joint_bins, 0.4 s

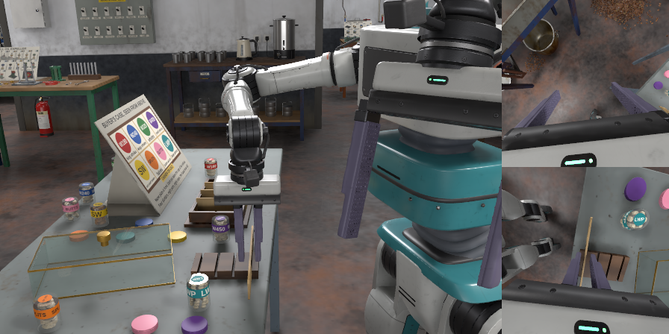R joints 79 31 -95 110 -103 83 7, 390 -94 54, 0 0 -100, 95 -30 0, 22. L joints 114 86 -81 122 -87 110 -115, 366 424 321, 26 15 -95, 50 -87 0, 128. Torso joints 404. Base. Camera 615 782 539, -24 -92 -31, -96 27 -3

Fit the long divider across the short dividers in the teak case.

124 127 125 125 124 125 127 44 128 128 128 128 128 128 128 255 128 128 128 128
